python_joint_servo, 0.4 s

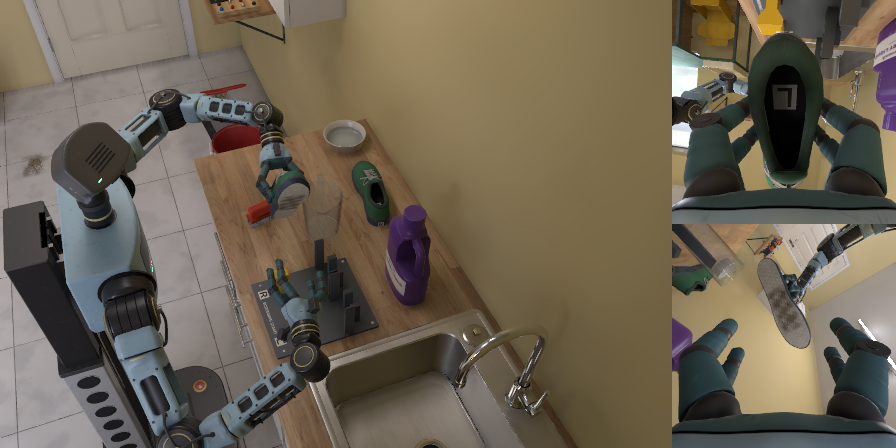R joints 3 54 11 110 143 -70 -120, 432 -215 1186, 17 98 5, -80 11 59, 96, tips 19 -56 131, 19 56 131, -19 56 131, -19 -56 131. L joints 88 51 -79 94 -37 64 34, 480 49 1178, -11 -88 -45, 99 -7 -11, 48, tips 19 33 130, 19 -31 131, -19 -30 131, -19 36 131. Torso joints 739. Base. Camera 209 -1059 2325, 24 63 -74, 94 -35 1
right.servo_j([0.047, 0.943, 0.192, 1.922, 2.491, -1.216, -2.099])
right.gripper.move(0.096)
right.move_thumb(0.019, -0.056, 0.131)
right.move_index(0.019, 0.056, 0.131)
right.move_middle(-0.019, 0.056, 0.131)
right.move_ring(-0.019, -0.056, 0.131)
left.servo_j([1.543, 0.885, -1.377, 1.645, -0.646, 1.115, 0.600])
left.gripper.move(0.048)
left.move_thumb(0.019, 0.033, 0.130)
left.move_index(0.019, -0.031, 0.131)
left.move_middle(-0.019, -0.030, 0.131)
left.move_ring(-0.019, 0.036, 0.131)
torso.move(0.739)
base.move(0.000, 0.000, 0.000)

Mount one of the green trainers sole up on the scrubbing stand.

right.servo_j([0.441, 0.689, -0.125, 1.621, 2.459, -1.269, -2.256])
left.servo_j([1.469, 0.725, -1.414, 1.662, -0.517, 0.798, 0.908])
left.gripper.move(0.033)
left.move_thumb(0.019, 0.011, 0.124)
left.move_index(0.019, 0.004, 0.117)
left.move_middle(-0.019, 0.004, 0.117)
left.move_ring(-0.019, -0.002, 0.119)
